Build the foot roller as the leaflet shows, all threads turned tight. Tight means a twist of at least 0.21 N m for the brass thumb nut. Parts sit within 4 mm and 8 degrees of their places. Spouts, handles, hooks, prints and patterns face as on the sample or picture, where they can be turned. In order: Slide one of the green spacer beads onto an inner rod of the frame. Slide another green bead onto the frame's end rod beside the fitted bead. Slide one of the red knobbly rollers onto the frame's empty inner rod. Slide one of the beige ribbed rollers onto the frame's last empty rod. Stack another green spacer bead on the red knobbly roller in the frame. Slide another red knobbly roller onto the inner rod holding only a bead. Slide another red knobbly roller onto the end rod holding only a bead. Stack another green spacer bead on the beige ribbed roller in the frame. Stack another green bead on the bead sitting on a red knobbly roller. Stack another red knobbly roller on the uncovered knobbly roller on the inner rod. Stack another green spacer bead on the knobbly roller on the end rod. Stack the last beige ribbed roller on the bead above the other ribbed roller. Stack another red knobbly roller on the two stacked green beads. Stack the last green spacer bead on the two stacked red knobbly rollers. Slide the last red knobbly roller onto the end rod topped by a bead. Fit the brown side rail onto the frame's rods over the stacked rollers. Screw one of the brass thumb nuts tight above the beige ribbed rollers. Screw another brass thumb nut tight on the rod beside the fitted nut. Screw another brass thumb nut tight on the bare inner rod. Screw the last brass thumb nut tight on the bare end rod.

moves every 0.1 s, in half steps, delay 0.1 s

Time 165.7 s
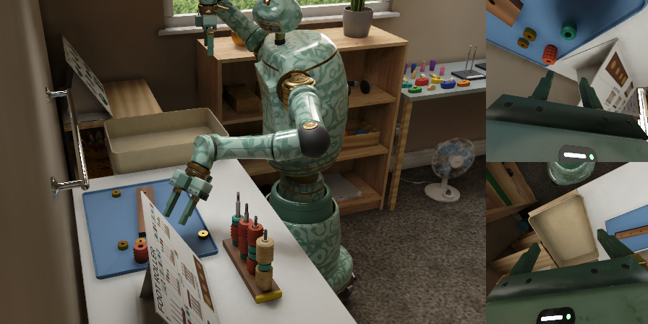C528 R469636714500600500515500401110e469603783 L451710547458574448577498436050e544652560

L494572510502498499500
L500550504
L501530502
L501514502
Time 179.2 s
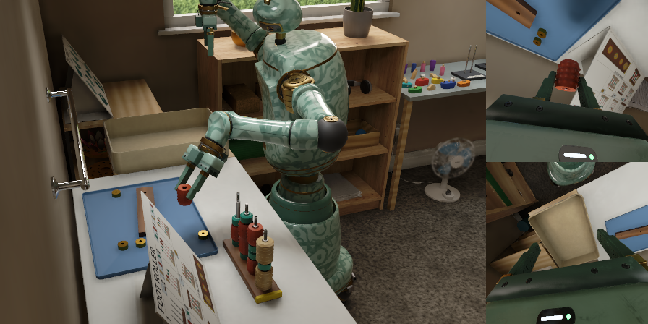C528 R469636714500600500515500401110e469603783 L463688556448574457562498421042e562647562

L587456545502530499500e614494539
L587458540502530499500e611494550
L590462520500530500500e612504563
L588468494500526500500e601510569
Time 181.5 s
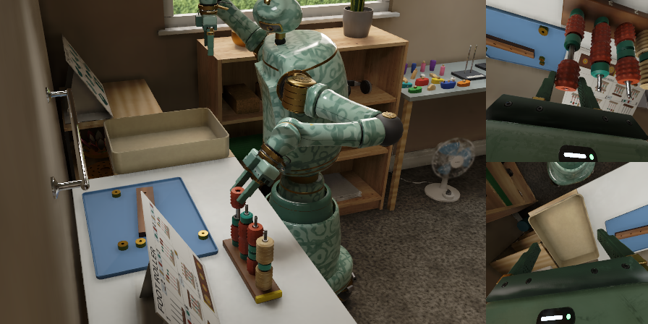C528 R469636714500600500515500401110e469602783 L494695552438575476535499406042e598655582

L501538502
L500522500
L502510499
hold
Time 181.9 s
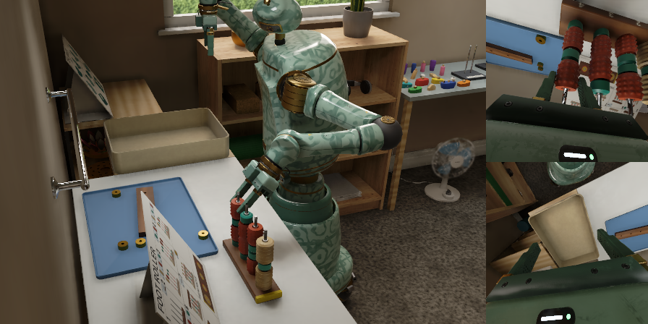C528 R469636714500600500515500401110e469603783 L494701552438575476535499406042e598657583

hold
L501498502
L501498502498500501510
L500498500498500501508
hold
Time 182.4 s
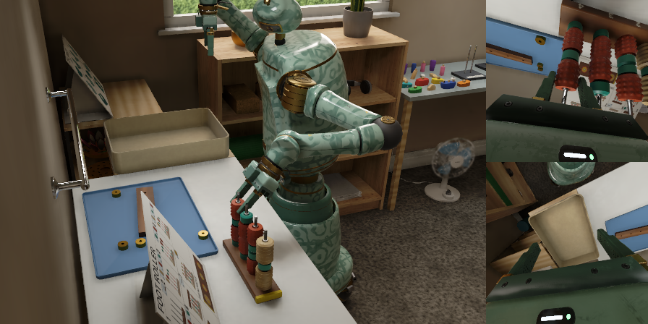C528 R469636714500600500515500401110e469603783 L494701552438575475535498406053e598657583

hold
hold
hold
L506490503
L516480507
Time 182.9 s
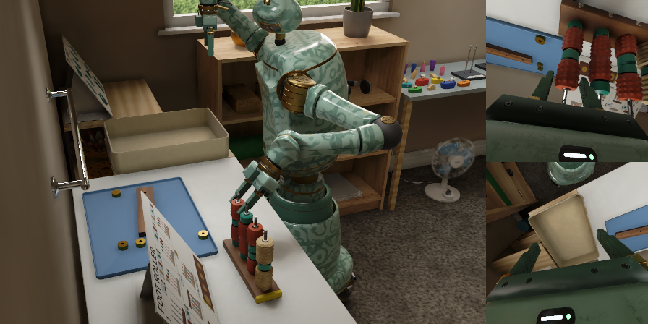C528 R469636714500600500515500401110e469603783 L494701552438575475535498406050e598658583

L532464512
L541446516500502500503e534484536
L545428518499506498500e530476536
L538422515499512494506e521468525
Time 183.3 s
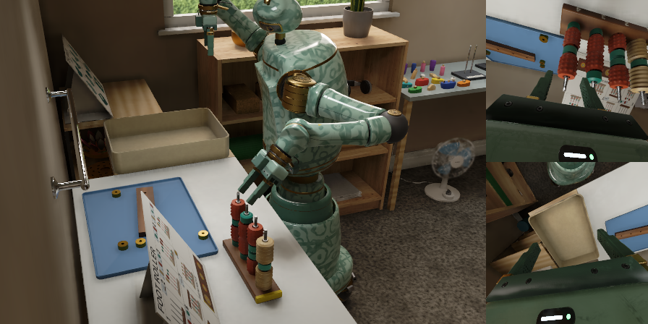C528 R469636714500600500515500401110e469602783 L501691555438575476534498406053e604655588

L501448502496522489500
L457482485493530488506
L427510477492532486500
L419526479492532486503e415496424
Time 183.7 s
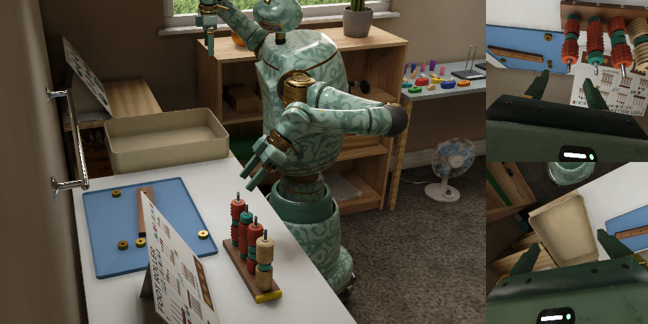C528 R469636714500600500515500401110e469602783 L496684554442580485514491401065e598648581

L419532491492534486500e413502432
L423532502492534486500e415500443
L427532514492532486500e420502451
L432532522489532485503
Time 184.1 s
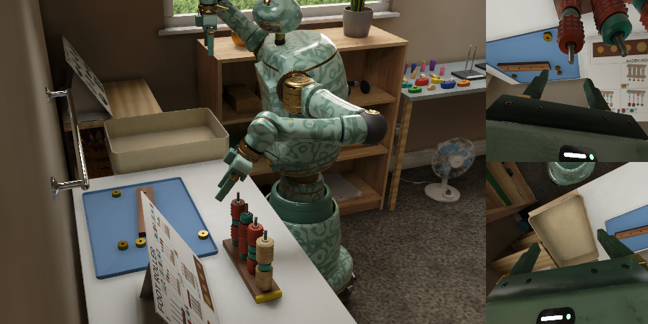C528 R469636714500600500515500401110e469603783 L481690553447585494490487401068e584648571

L438530528489532485500
L442534535492532486500
L444532543492532486500
L448530546492532486500
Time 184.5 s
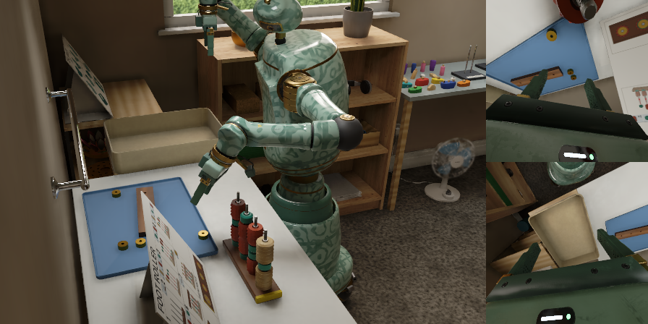C528 R469636714500600500515500401110e469602783 L468698560456590500465483408071e566648563

L449528547492534486500
L450530549492534486500
L449530547492532486500
L450530546492532486500
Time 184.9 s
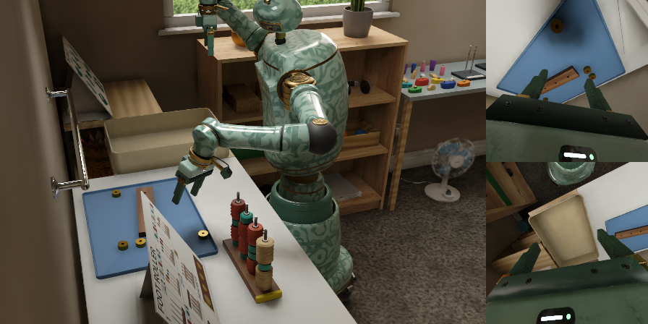C528 R469636714500600500515500401110e469602783 L456704570467594505441483421071e548650560

L451528548492532486500
L451528548492532486500
L450528546490532487500
L450530546490534487500
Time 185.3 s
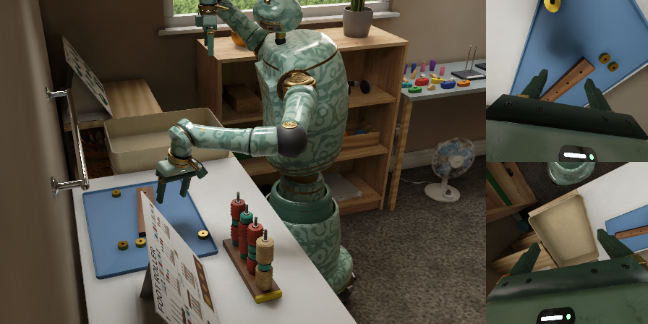C528 R469636714500600500515500401110e469602783 L444712581481598506420488441071e525653562

L449530547492532486500
L449530547492532486500
L449530547492532486500e412508543
L448530546492532486500
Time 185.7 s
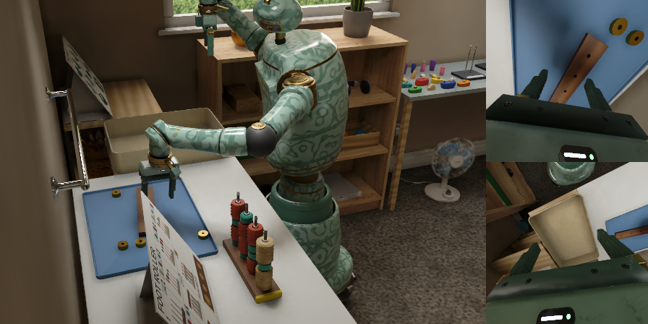C528 R469636714500600500515500401110e469602783 L432719591493600504407495464071e505656570

L452528541491528489500
L461530536492524491500
L478528522497514495500
L492524509499506498500
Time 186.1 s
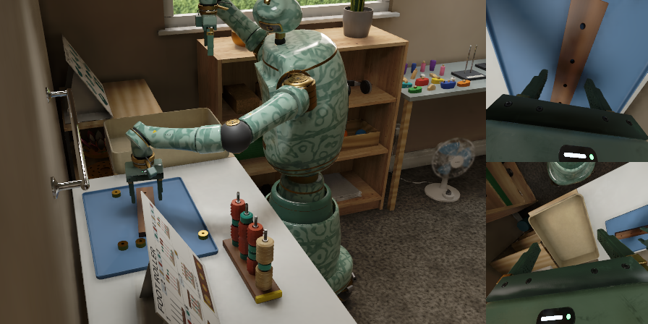C528 R469636714500600500515500401110e469602783 L424725599501600500402501480071e493658579

L498514501
hold
hold
hold
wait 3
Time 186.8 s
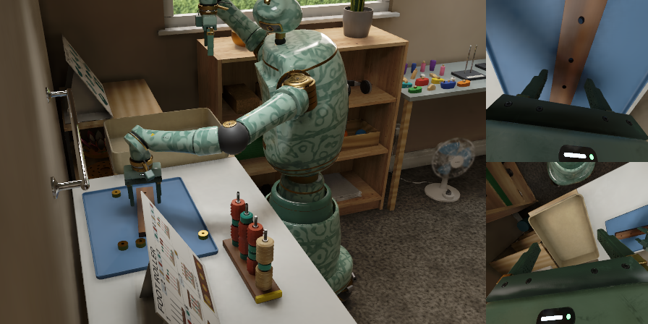C528 R469636714500600500515500401110e469602783 L423728599501600500402501481071e491660581

L500508500
L500518500
L501528502501500502500
L501530502
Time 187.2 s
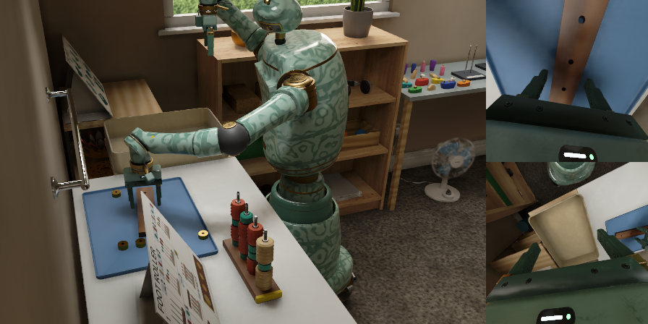C528 R469636714500600500515500401110e469602783 L423730599501600500402501481071e491661581

L500524500
L500514500
hold
L501500502
